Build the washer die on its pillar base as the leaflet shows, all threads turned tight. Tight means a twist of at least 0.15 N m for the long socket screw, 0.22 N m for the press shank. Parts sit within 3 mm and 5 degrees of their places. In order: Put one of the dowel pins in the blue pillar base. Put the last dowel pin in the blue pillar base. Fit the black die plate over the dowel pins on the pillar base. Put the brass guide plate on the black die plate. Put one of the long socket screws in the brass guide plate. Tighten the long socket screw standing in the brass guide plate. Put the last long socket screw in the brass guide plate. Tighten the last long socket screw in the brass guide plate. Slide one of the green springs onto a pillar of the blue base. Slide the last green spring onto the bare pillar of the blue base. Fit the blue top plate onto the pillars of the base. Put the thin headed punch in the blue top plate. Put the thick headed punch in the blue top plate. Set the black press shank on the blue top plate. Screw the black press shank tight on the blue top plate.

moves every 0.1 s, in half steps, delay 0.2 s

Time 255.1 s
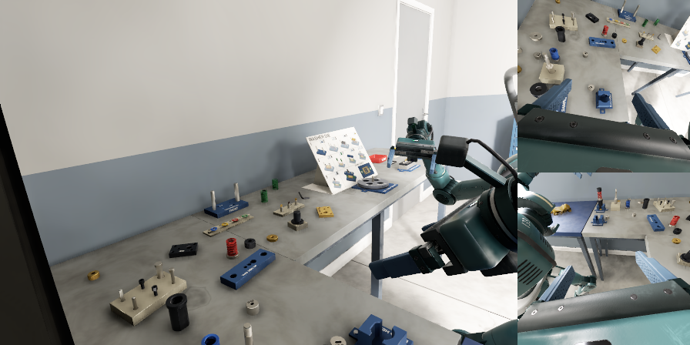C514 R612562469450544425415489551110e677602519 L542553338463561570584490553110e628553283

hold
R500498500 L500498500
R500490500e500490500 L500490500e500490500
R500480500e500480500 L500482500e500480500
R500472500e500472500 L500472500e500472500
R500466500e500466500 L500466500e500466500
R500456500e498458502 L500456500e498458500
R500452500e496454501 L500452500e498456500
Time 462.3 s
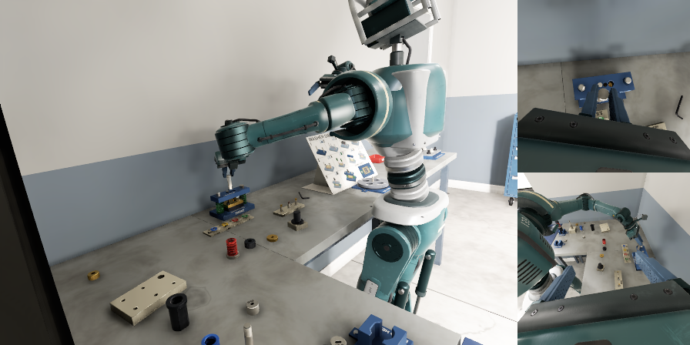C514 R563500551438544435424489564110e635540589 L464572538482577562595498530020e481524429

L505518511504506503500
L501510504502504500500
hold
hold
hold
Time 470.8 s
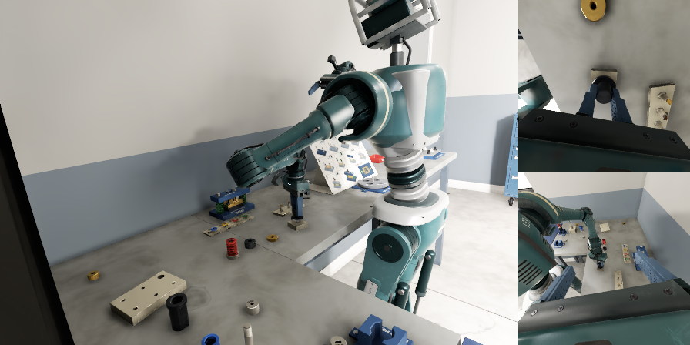C514 R563500551438544435424489564110e635540589 L525600493501600500465500594025e486540429

L428458554500474500500
L423464558500472500500
L421464557500470500500
L421464557500470502500
L421464557500472502500
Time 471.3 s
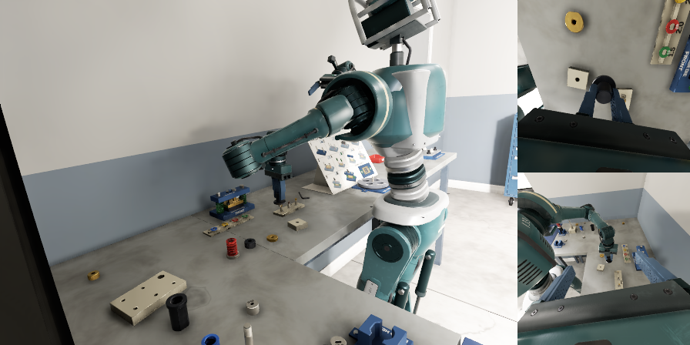C514 R563500551438544435424489564110e635540589 L507588506501600499445501583025e483535436

L423464558500472500500
L423464560502470500500e495476550
L423466558502472502500
L423466556500472502500
L425468556500472502500
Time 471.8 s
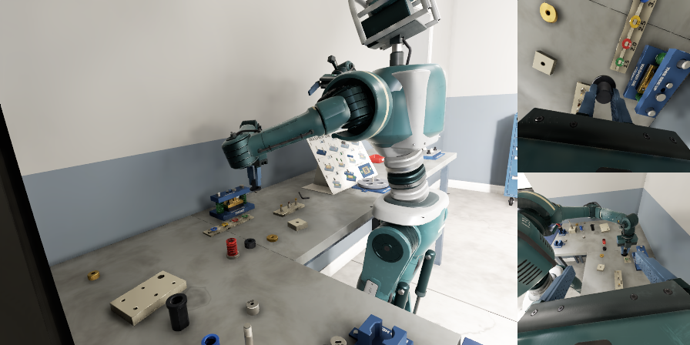C514 R563500551438544435424489564110e635540589 L485578523501600499423501564025e482530450

L430476553502474502500
L450496535502482502500
L475512519500490502500
L489514508
L495508503
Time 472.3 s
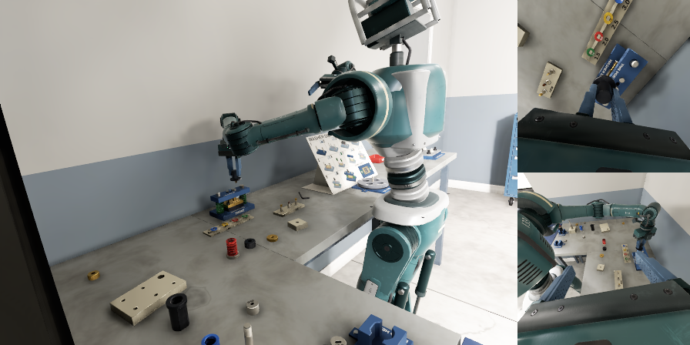C514 R563500551438544435424489564110e635540589 L468574536500600499411501546025e485526463

L498504502
hold
hold
hold
hold
L490502511500476500500
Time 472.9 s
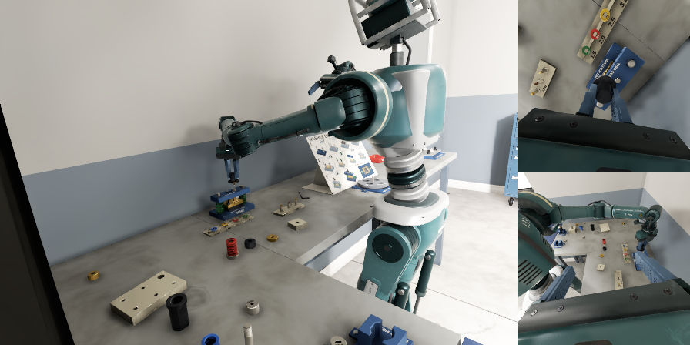C514 R563500551438544435424489564110e635540589 L467576537500600499411500545025e485527464

L479506521500452500500
L476514527502444500500
L478522525502446500500
L488528514500468500500
L495530505500490502500
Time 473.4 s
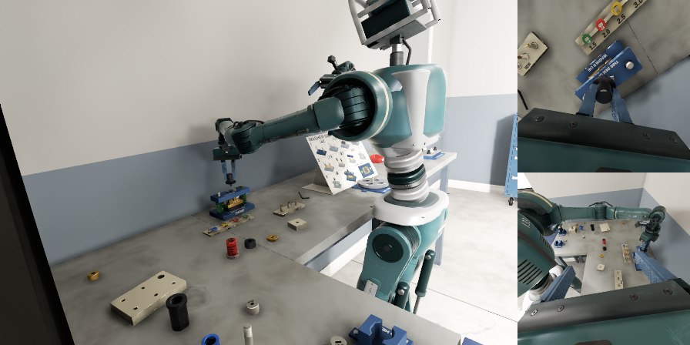C514 R563500551438544435424489564110e635540589 L462579542500600500400501508025e488527471

L498522500
L500510500
L500504498
L498504500
hold
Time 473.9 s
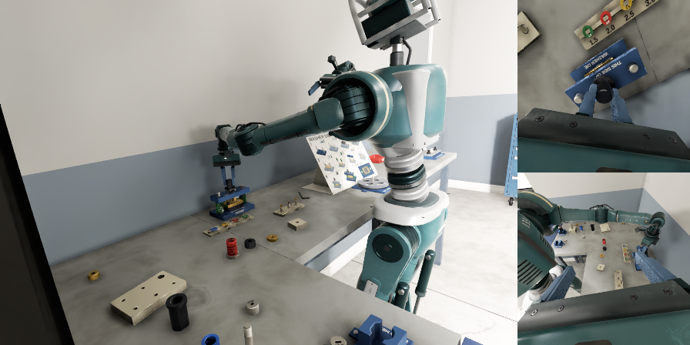C514 R563500551438544435424489564110e635540589 L461584542500600499400500503025e489529473

hold
hold
L500504500502532500500
L500504500502568500500
L500504500502592500500
L500504498500606500500
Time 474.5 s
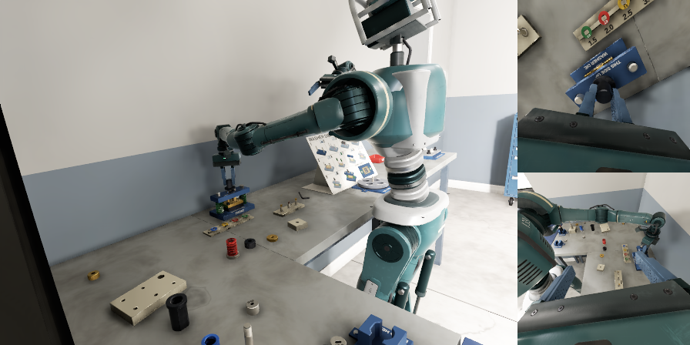C514 R563500551438544435424489564110e635540589 L461584542500600499402500520025e489528473

L500504498500610500500
L500504498500610500500
L500504498500612500500
L500504498500612498500
L500504498500612498500
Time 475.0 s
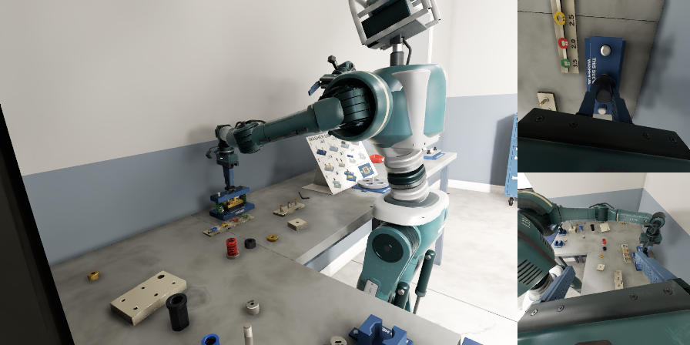C514 R563500551438544435424489564110e635540589 L462584542500600499464500593025e488527472

L500504498500612500500
L500504498500612500500
L500504500500612498500
L500504500498612500500
L500504500498612500500
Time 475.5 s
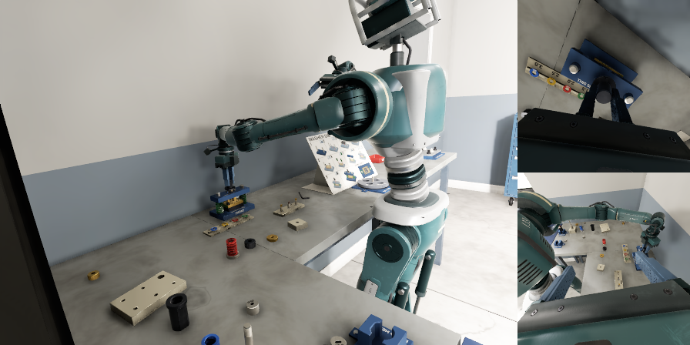C514 R563500551438544435424489564110e635540589 L462584542500600500565500576025e487525472

L500502500498610500500
L500502500498610500500
L500502500498612500500
L500502500498612500500
L500502500498612500500
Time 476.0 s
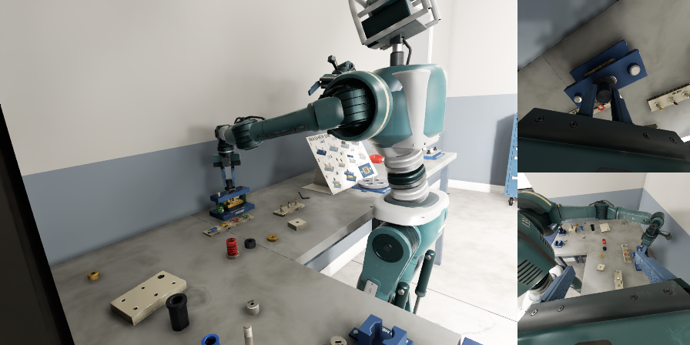C514 R563500551438544435424489564110e635540589 L461584542500600500598500481025e487524471

L500502500498610500500
L500502500498610502500
L500502500498610502500
L500502500500612500500
L500502500500612500500
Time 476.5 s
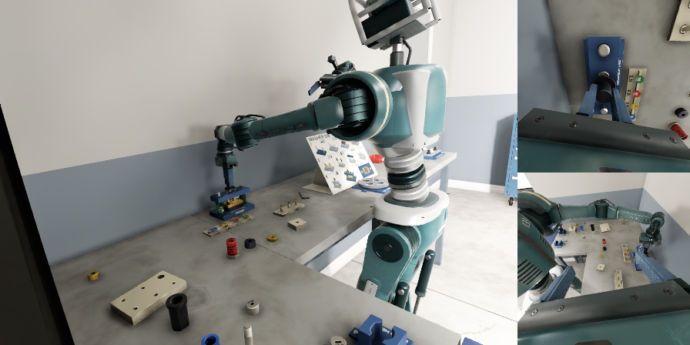C514 R563500551438544435424489564110e635540589 L461584542500600500531500405025e487523472

L500502500500612502500
L500502500500610502500
L500502500500598500500
L500502500500578500500
L500502500500544500500
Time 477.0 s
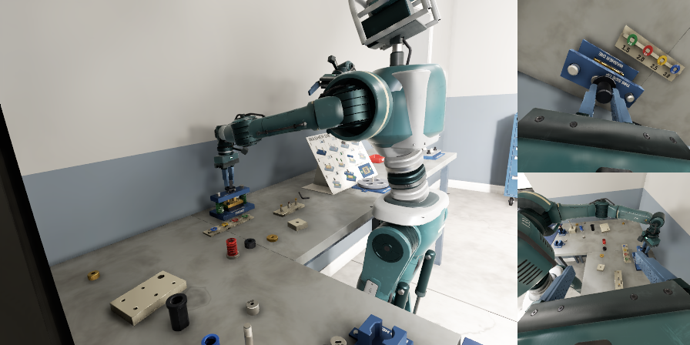C514 R563500551438544435424489564110e635540589 L461584542500600500433500426025e487522472

L500502500500514500500
hold
hold
L500504500500500500510
L500504500500500500509
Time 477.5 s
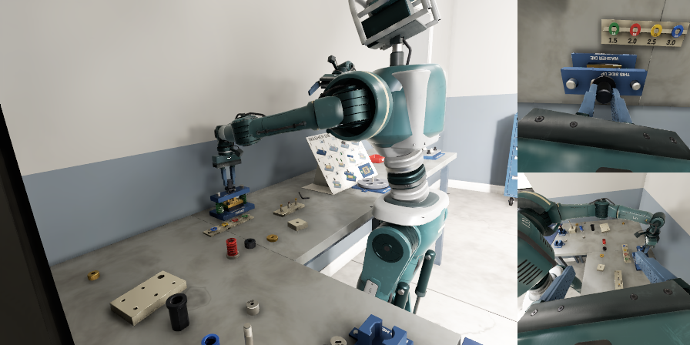C514 R563500551438544435424489564110e635540589 L461584542500600500415500448025e487522472

L500502500
hold
L500498500500482502500
L500498500500450502500
L500500500500422500500
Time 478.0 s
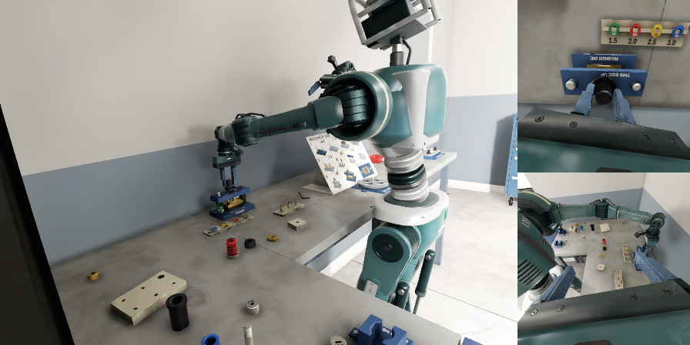C514 R563500551438544435424489564110e635540589 L461585542500600500418500443034e487522472

L500500500500400500500
L500500500500390500500
L500500500502388500500
L500500500502388500500
L500500500500388500500
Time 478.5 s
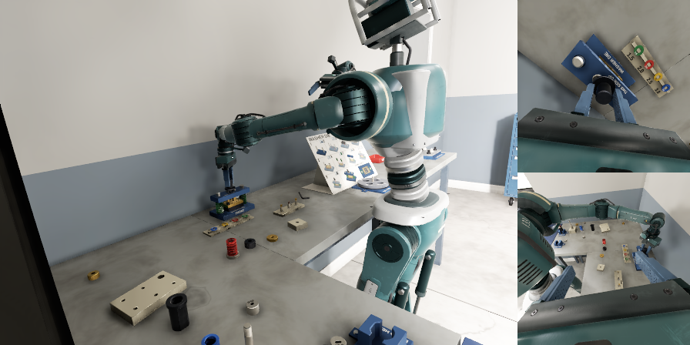C514 R563500551438544435424489564110e635540589 L461585542500600500497500400034e487522472

L500500500500388500500
L500500500500388500500
L500498500500388500500
L500498500500386500500
L500500500500388500500
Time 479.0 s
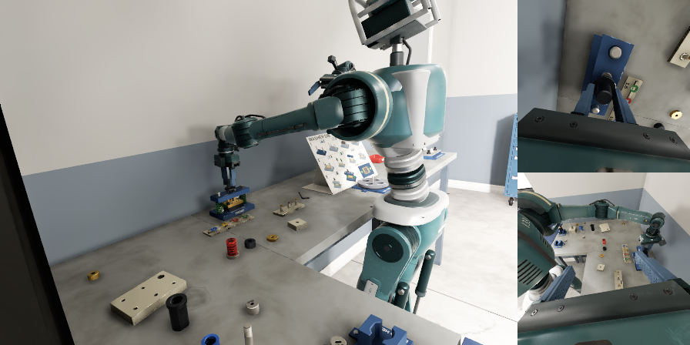C514 R563500551438544435424489564110e635540589 L461585542500600500587500450034e487523472

L500502500500388500500
L500500500500388500500
L500500500500388500500e502510500
L500500500500386500500
L500500500500386500500
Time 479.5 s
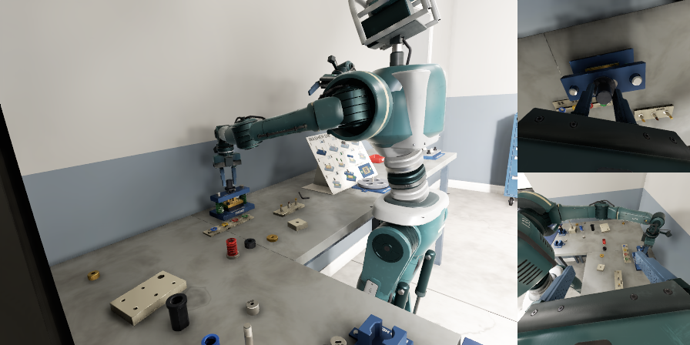C514 R563500551438544435424489564110e635540589 L461585542500600500579500561034e488525472

L500500500500386500500
L500500500500388500500
L500500500498388500500
L500500500498388500500
L500498500500386500500
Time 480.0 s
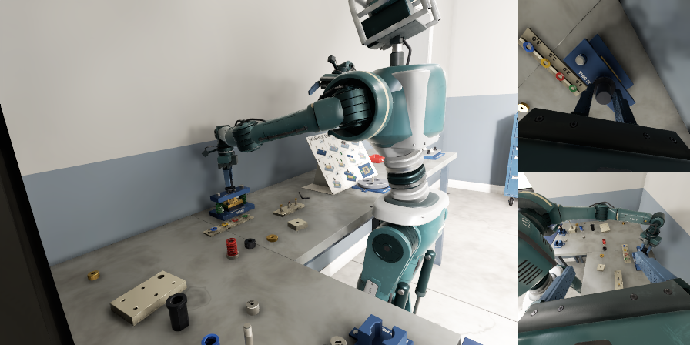C514 R563500551438544435424489564110e635540589 L461585542500600500494500600034e488526472

L500498498500386502500
L500500498500386500500
L500500500500388500500
L500500500500396500500
L500500500500408500500
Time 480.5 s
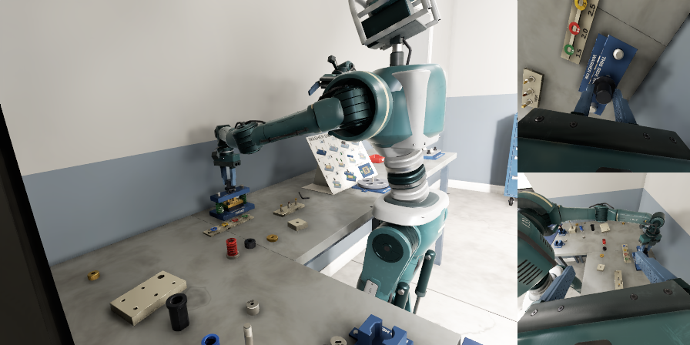C514 R563500551438544435424489564110e635540589 L461584542500600500409500541034e488528472

L500500500500438500466
L500500500500472500500
L500500500
hold
L500500500500520500500
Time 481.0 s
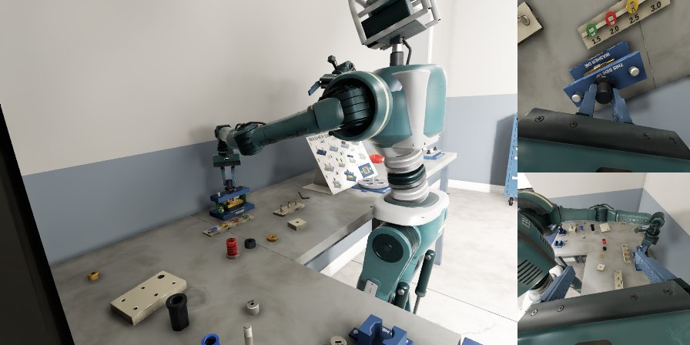C514 R563500551438544435424489564110e635540589 L461584542500600500400500494025e488529472

L500500500500552500500
L500500500500580500500
L500500500500600500500
L500500500500610500500
L500500500500612500500
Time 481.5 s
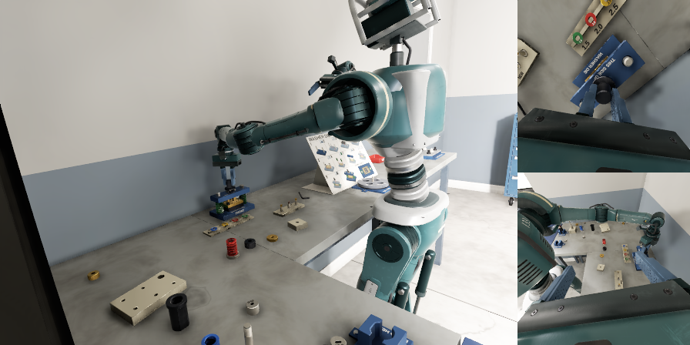C514 R563500551438544435424489564110e635540589 L461584542500600500412500548025e488527472

L500500500500614500500
L500500500500614500500
L502500500500614500500
L502500500500614500500
L502500500500614500500
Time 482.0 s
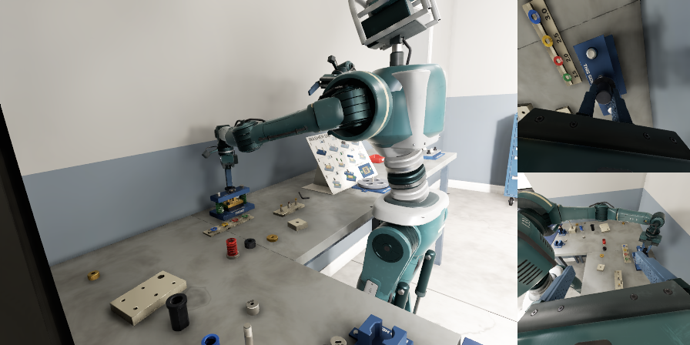C514 R563500551438544435424489564110e635540589 L461584542500600500501500600025e488526472

L500500500500612500500
L500500500500614500500
L500500498500614500500
L500500498500614500500
L500500498500614500500
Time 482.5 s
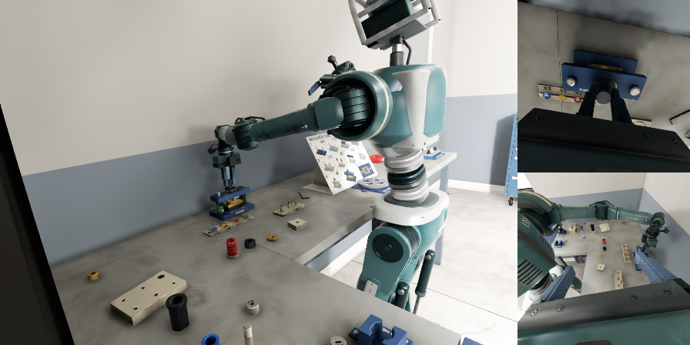C514 R563500551438544435424489564110e635540589 L461585542500600500589500545025e487524472

L500500500500614500500
L500500500500614500500
L500500498500612500500
L500500498500614500500
L500500500500614500500
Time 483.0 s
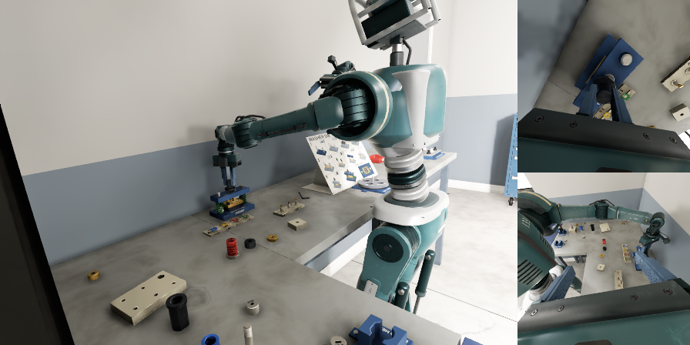C514 R563500551438544435424489564110e635540589 L461585542500600500575500434025e487523472

L500500500500614500500
L500500500500614500500
L500500500500612500500
L500500500500612500500
L500500500500614500500
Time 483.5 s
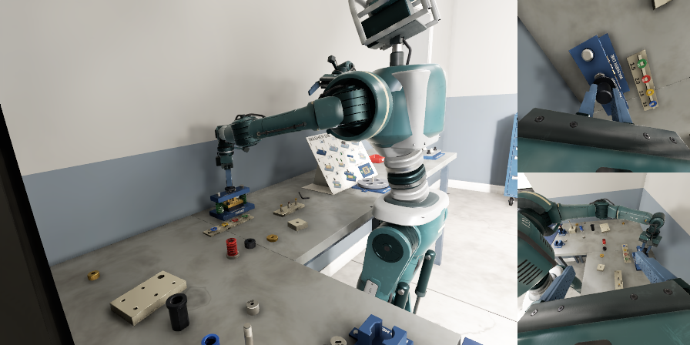C514 R563500551438544435424489564110e635540589 L461585542500600500487500401025e487522472

L500500500500606500500
L500500500500592500500
L500500500500564500500
L500500500500530500500
hold
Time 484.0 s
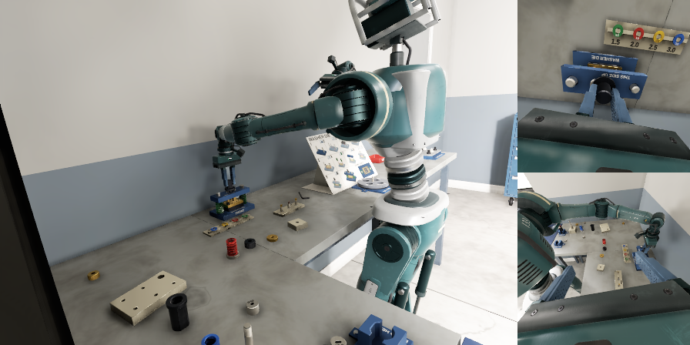C514 R563500551438544435424489564110e635540589 L461585542500600500414500448025e487521472

hold
L500500500500500500510
L500500500500500500509
hold
hold
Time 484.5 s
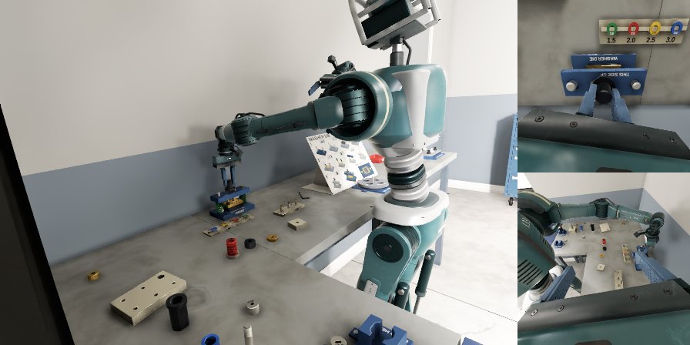C514 R563500551438544435424489564110e635540589 L461585542500600500413500451034e487521472

L500500500500494500500
L500500500500466500500
L500500500500434500500
L500500500500408500500
L500500500500394500500
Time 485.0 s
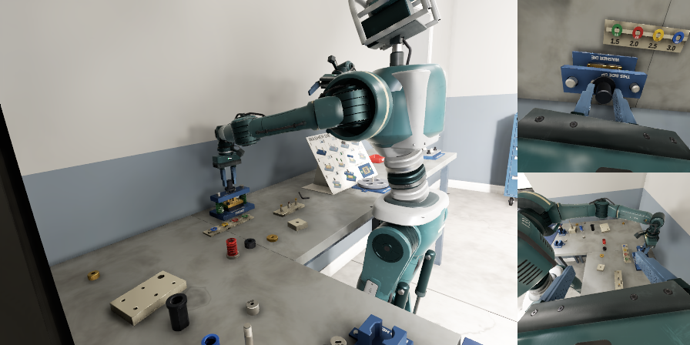C514 R563500551438544435424489564110e635540589 L461585542500600500429500430034e487522472

L500500500500388500500
L500500500500386500500
L500500500500386500500
L500500500500388500500
L500500500500386500500
